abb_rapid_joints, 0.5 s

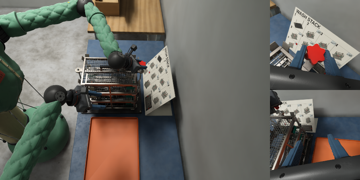R joints 95 68 -75 133 -118 70 55, 700 -259 437, 76 20 -61, 25 -97 0, 60. L joints 96 20 -89 93 -137 100 94, 928 -2 379, 70 36 -61, 46 -89 0, 41. Torso joints 597. Base. Camera 784 -694 1221, 9 53 -85, 100 -8 5
T_ROB_R: MoveAbsJ [94.5,67.8,-75.4,133.1,-117.7,70.0,55.3], vmax, fine, tool0;
T_ROB_R: g_MoveTo 59.9;
T_ROB_L: MoveAbsJ [96.1,19.9,-88.6,92.6,-136.7,99.8,94.0], vmax, fine, tool0;
T_ROB_L: g_MoveTo 40.6;
Set_torso [596.8];
Set_base [0.0,0.0,0.0];

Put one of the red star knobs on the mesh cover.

T_ROB_R: MoveAbsJ [94.5,67.9,-75.4,133.0,-117.7,70.0,55.3], vmax, fine, tool0;
T_ROB_L: MoveAbsJ [95.9,19.6,-88.6,92.4,-136.8,100.1,94.4], vmax, fine, tool0;
T_ROB_L: g_MoveTo 30.6;
